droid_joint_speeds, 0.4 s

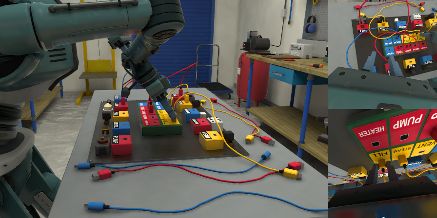R joints 99 -7 -111 98 -117 78 -68, 426 100 67, 54 0 -84, 0 100 -1, 25. L joints 95 116 -81 134 -80 67 -3, 325 399 202, 53 -21 -82, -36 -93 0, 36. Torso joints 402. Base. Camera 275 -780 336, 14 95 -27, 99 -14 0

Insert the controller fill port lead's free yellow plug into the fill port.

[0.09, 0.04, 0.10, 0.03, 0.11, 0.04, -0.07, 0.77, 0.00, 0.00, 0.00, 0.00, 0.00, 0.00, 0.00, 0.67, 0.000, 0.000, 0.000, 0.000]
